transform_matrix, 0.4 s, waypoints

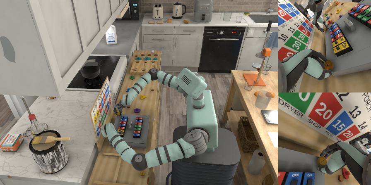R 622 -184 912, 0 -1 -100, 87 -50 1, 25, tips 8 19 104, 21 54 105, 5 60 105. L 621 63 911, 0 -1 -100, -44 90 -1, 19, tips 16 -23 104, 20 -62 106, 5 -48 104. Base. Camera 231 1021 2012, 15 -80 -58, -99 -15 -4
right matrix: 0.498 0.867 0.003 0.622 0.867 -0.498 -0.007 -0.184 -0.004 0.006 -1.000 0.912; gripper: 0.025; thumb: 0.008 0.019 0.104; index: 0.021 0.054 0.105; middle: 0.005 0.060 0.105
left matrix: -0.896 -0.445 0.004 0.621 -0.445 0.896 -0.005 0.063 -0.001 -0.007 -1.000 0.911; gripper: 0.019; thumb: 0.016 -0.023 0.104; index: 0.020 -0.062 0.106; middle: 0.005 -0.048 0.104
base: 0.000 0.000 0.000

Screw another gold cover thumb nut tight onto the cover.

right matrix: 0.135 0.991 -0.001 0.619 0.991 -0.135 0.001 -0.185 0.001 -0.001 -1.000 0.912; gripper: 0.036; thumb: 0.012 0.015 0.105; index: 0.020 0.063 0.106; middle: 0.005 0.063 0.105
left matrix: -0.666 -0.746 0.001 0.616 -0.746 0.666 0.003 0.060 -0.003 0.001 -1.000 0.912; gripper: 0.038; thumb: 0.014 -0.016 0.104; index: 0.020 -0.064 0.106; middle: 0.006 -0.071 0.105
base: 0.000 0.000 -0.001
